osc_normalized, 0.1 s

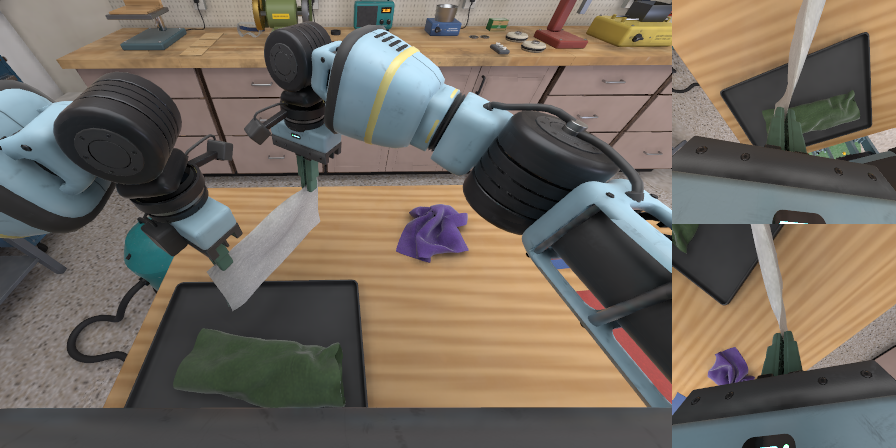R 554 51 1037, -4 2 -100, 55 84 -1, 3. L 382 169 1037, 3 -4 -100, -54 -84 1, 2. Base. Head 0 49. Camera 169 0 1357, 66 0 -75, 0 -100 0

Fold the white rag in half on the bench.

[-0.034, 0.028, 0.000, 0.003, -0.005, 0.101, 0.90, -0.066, -0.042, 0.001, 0.002, 0.001, 0.099, 1.00, 0.000, 0.000, 0.000, 0.000, 0.000]
